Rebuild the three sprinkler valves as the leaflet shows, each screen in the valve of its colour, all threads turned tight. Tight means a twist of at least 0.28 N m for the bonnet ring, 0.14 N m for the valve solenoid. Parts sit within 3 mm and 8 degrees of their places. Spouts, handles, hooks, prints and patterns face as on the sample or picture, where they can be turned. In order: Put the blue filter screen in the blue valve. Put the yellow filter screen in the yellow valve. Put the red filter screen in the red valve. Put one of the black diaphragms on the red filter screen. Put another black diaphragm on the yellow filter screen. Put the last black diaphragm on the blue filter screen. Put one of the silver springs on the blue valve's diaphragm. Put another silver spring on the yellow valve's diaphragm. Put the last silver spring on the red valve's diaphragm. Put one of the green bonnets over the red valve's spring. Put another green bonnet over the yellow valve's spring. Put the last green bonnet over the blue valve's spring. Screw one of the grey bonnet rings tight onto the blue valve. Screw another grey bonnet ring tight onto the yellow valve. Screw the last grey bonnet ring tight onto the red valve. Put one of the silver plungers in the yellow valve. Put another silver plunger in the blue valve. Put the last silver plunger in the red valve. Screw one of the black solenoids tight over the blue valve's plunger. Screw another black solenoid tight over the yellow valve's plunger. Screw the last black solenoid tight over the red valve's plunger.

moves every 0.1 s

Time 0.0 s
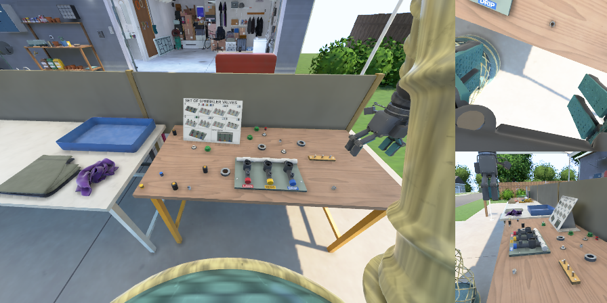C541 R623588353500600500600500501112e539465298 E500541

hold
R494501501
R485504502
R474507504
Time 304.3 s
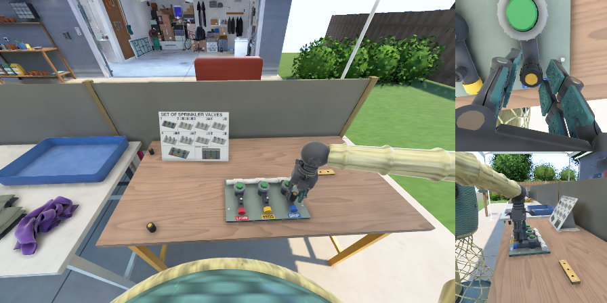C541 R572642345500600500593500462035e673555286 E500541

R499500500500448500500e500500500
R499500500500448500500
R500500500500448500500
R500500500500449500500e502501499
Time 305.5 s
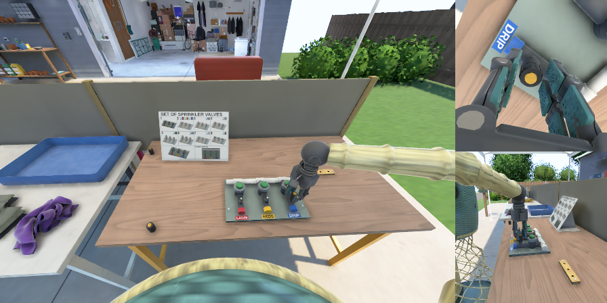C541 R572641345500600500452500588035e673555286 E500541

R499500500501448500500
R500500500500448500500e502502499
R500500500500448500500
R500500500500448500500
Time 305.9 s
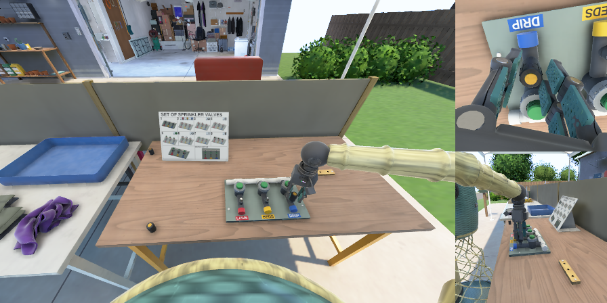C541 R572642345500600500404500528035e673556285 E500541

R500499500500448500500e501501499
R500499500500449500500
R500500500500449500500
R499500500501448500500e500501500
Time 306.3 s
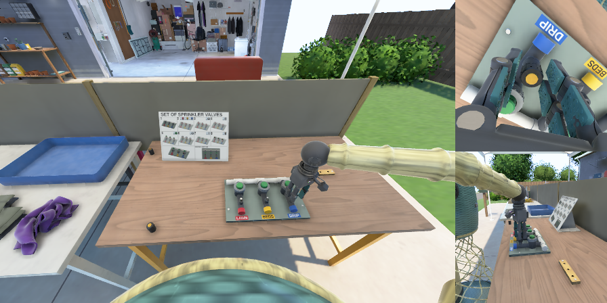C541 R572642345500600500408500462035e673555286 E500541

R499500500501460500500
R500500500500480500485
R500499500500506500500
R500500500500532500500e499500500
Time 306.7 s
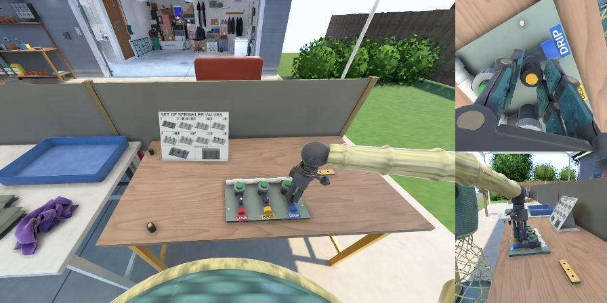C541 R572642345500600500431500428024e673556285 E500541

R500500500500547500500
R500500500500550500500e499501501
R500500500500546500494
R500500500500534500500
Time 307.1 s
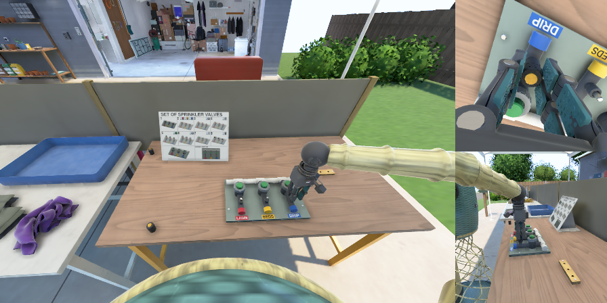C541 R572642345500600500402500482024e673556285 E500541

R499500500500522500500
R499500500500517500500e501503500
R499500500500516500500
R499500500500517500500
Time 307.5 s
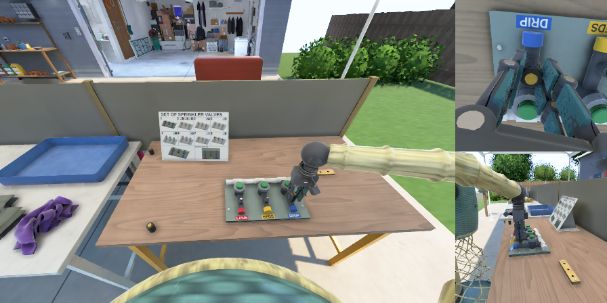C541 R572642345500600500402500520024e673556285 E500541

R499500500500517500500
R499500500500526500500
R499500500500540500500
R499500500500541501500e499501500
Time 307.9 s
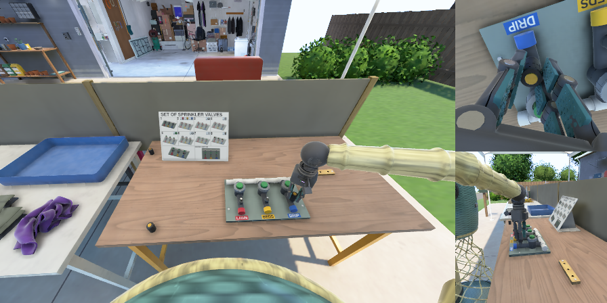C541 R572642345500600500419500558024e673555286 E500541

R499500500500529501500
R499500500500520501500
R499500500500517500500
R499500500500517500500
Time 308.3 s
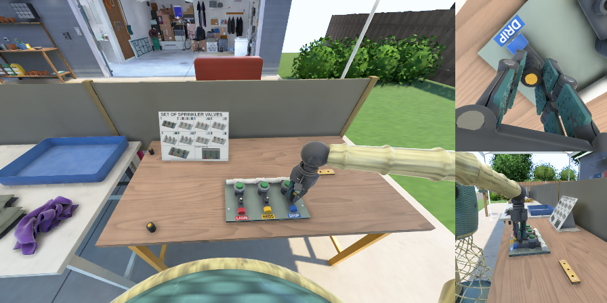C541 R572642345501600500445500584024e673555286 E500541

R499500500500517501500e502503498
R499500500500519501500
R499500500500530501500
R499500500500543501500e500502499
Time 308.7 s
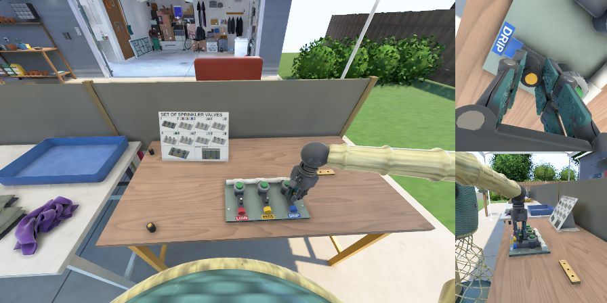C541 R572642345500600500477500597024e673555286 E500541

R499500501500549500500
R499500501500550501500
R499500501500550501500e501502499
R499500501500550500500
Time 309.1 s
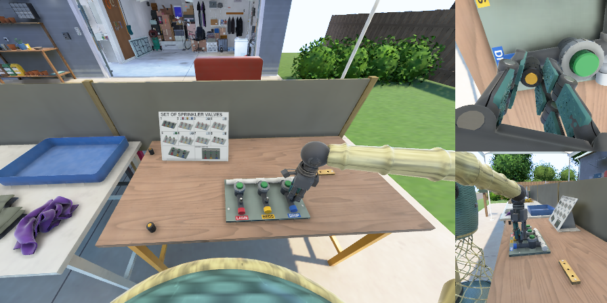C541 R572642345500600500549500587024e673555286 E500541

R499500501500550500500
R499500501500550501500e500501499
R499500501500546501500
R499500501500533500500
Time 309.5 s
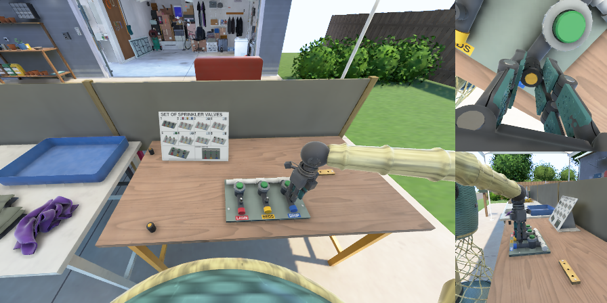C541 R572642345500600500595500532024e673555286 E500541

R499500501500522500500
R499500501500518501500e502505498
R500500501500517501500
R500500501500516500500
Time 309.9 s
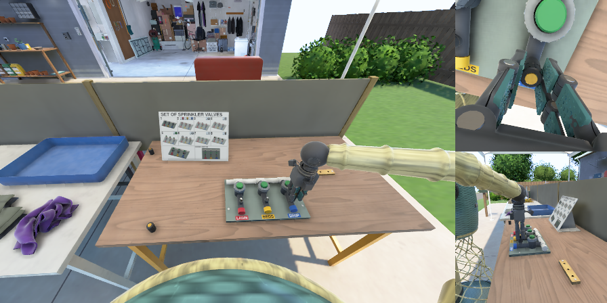C541 R572642345500600500600500502024e673555286 E500541

R500500501500517500500
R500500501501527501500
R500500501501540500500
R500500501500547500500e500501500
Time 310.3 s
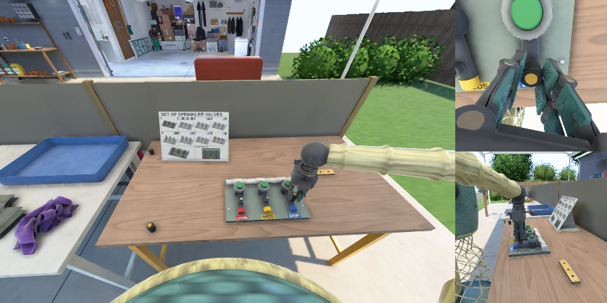C541 R572642345500600500595500469024e673554286 E500541

R500500501500550500500
R500500501500550500500
R500500501500550500500e502502499
R500500501500547500500
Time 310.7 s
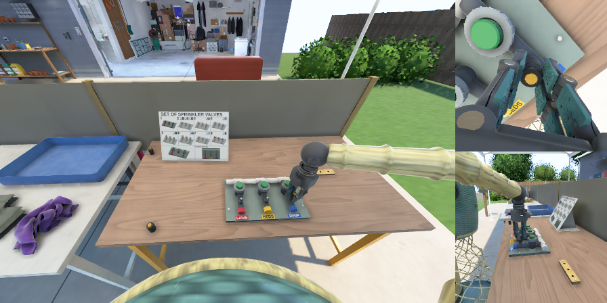C541 R572642345500600500549500413024e673555286 E500541

R500500501500535500500
R500500500500485500500
hold
hold
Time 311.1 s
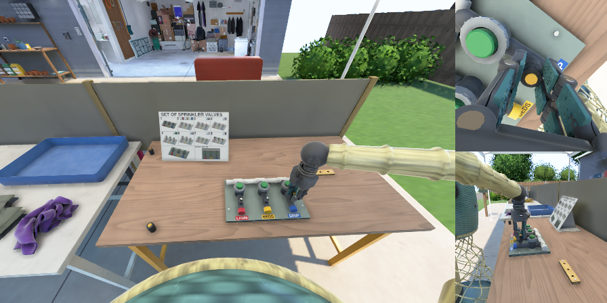C541 R572642345500600500533500406024e673554286 E500541

hold
hold
R500500500500502500490e501504499
R500500500500505500500
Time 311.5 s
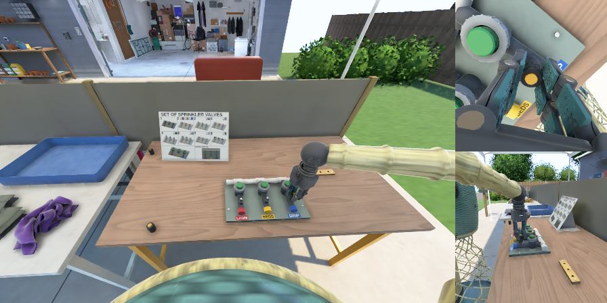C541 R572642345500600499536499407024e673555286 E500541

hold
R500500500500502500500
hold
hold
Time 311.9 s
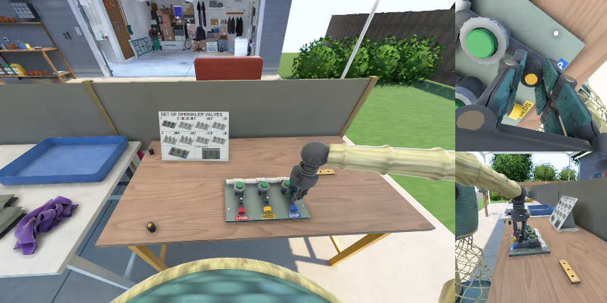C541 R572642345500600499532500405023e673555286 E500541

hold
hold
R500500500500507500500
R500500500500514500500
R500500500500517500500
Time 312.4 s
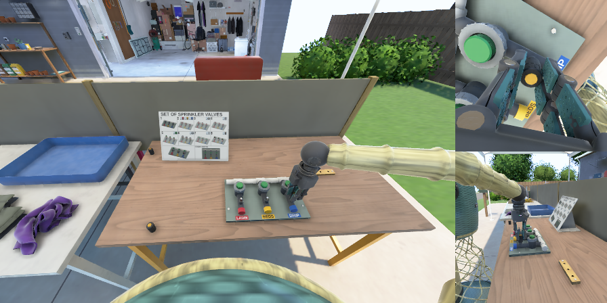C541 R572642345500600500520500402023e673555286 E500541

R500500500500517500500
R500500500500517500500
R500500500500516500500
R500500500500512500500
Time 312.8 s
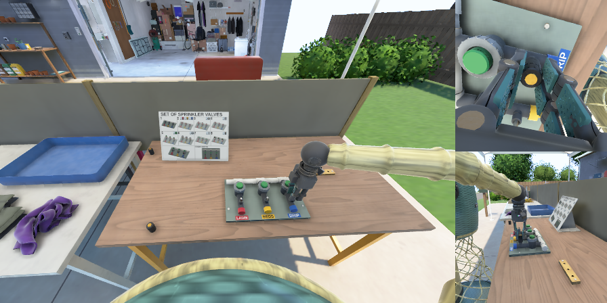C541 R572642345500600500498500400024e673554286 E500541

R500500500500496500500
hold
hold
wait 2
R500500500500502500500
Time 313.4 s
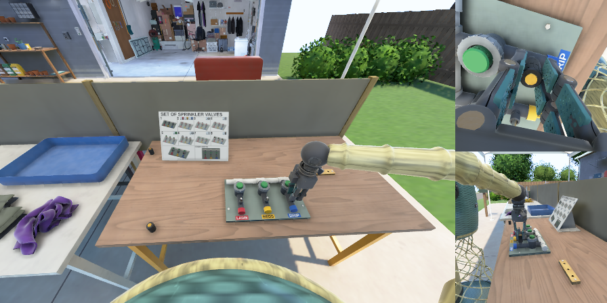C541 R572642345500600500502500400023e673554286 E500541

R500500500500503500500
R499500500500503500500
hold
hold
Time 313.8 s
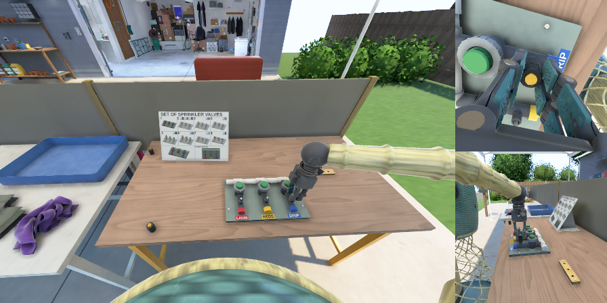C541 R572642345500600500500500400023e672554286 E500541

R500500500500501500511
hold
hold
hold
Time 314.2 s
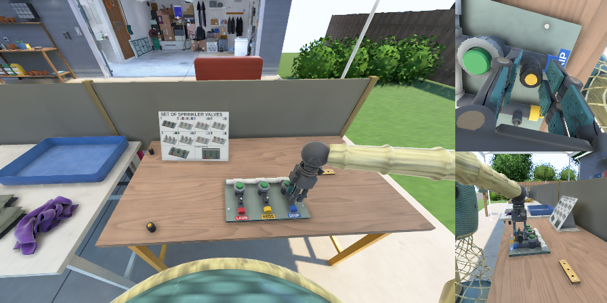C541 R572642345500600500499500400034e673554286 E500541

R499498500
R499490500
R498482500500498499517
R488478497500487499500e496491506
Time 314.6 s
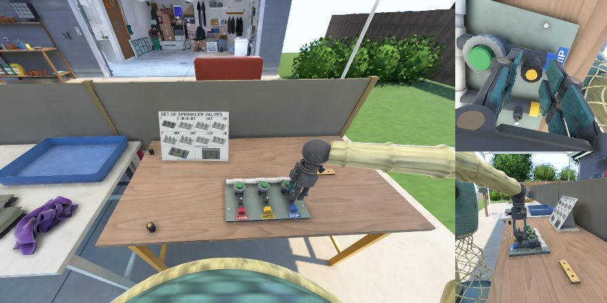C541 R572638345500600500500500400037e672552285 E500541

R476480496500476500500
R462488493500471500500
R451497491500470500500e472478543
R447502490500470500500e465481549
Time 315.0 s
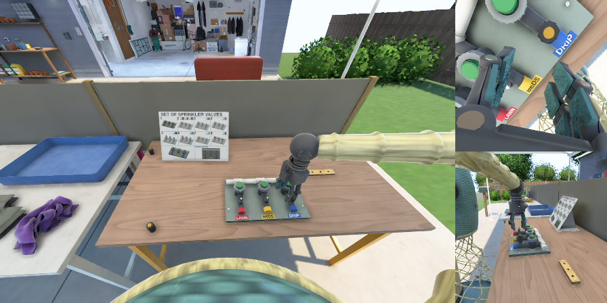C541 R559632343501600500534500406051e664544298 E500541

R447504490500470500500e462484550
R447505490500470501500e458486549
R446505489499470501500e455488548
R446504490499470501500e452490546
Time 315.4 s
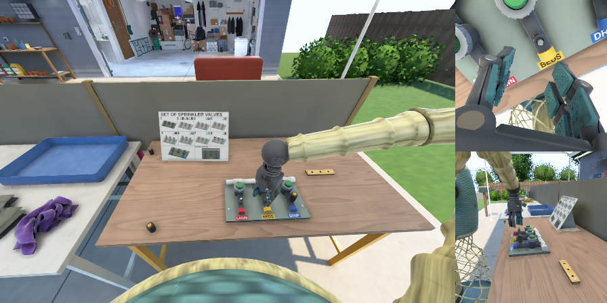C541 R533634338501600500576499435051e645538320 E500541

R446505490500470501500e449493544
R447505490500470501500e448496541
R447505490500470501500e446498538
R446505491500470501500e444500536
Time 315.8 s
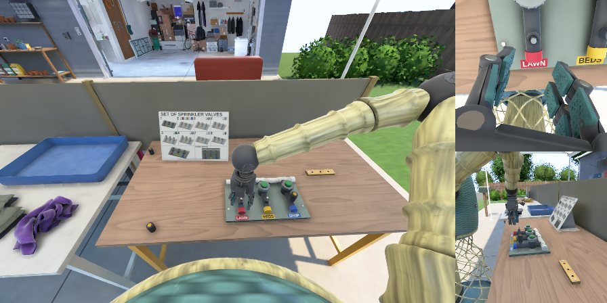C541 R510636333501600500597499475051e622535338 E500541

R446505491500470501500e443501532
R447505490500470501500e444505529
R447505490500471501500e444507526
R446504491500471501500e442506522
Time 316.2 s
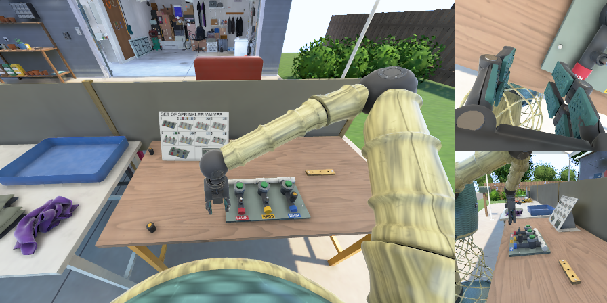C541 R490638329501600500599499515051e596536351 E500541

R446505491500470500500e441506519
R446505491500470500500e444509517
R447505490500470501500e445511513
R447505490500470501500e445512510
